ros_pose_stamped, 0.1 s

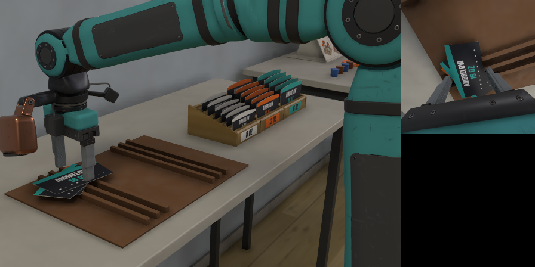R 664 -22 37, 0 0 -100, -98 18 0, 80. Camera 16 602 430, 48 -81 -34, -86 -51 2
pose: {position: {x: 0.6638, y: -0.0217, z: 0.0372}, orientation: {x: 0.642, y: -0.767, z: 0.000, w: 0.001}}
gripper: {position: 0.0801}

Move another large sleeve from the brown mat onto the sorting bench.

pose: {position: {x: 0.6649, y: -0.0217, z: 0.0273}, orientation: {x: 0.642, y: -0.767, z: 0.000, w: 0.001}}
